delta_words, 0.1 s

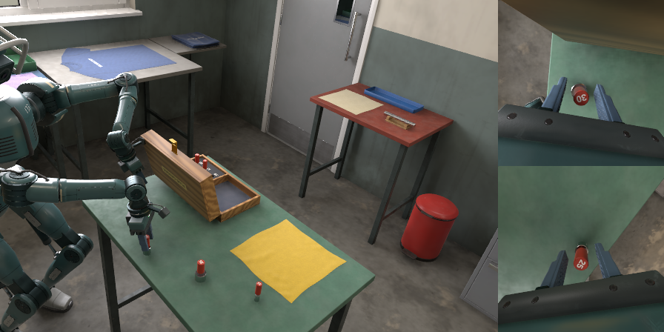R -239 937 987, 14 99 -1, -6 -1 -100, 46. L -336 934 1336, 30 93 23, 60 1 -80, 46. Base. Camera 988, 5 53 85, 100 -10 0

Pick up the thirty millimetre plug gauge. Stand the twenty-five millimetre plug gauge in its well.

R right 0 close 37 L right 0 close 37 B500500500
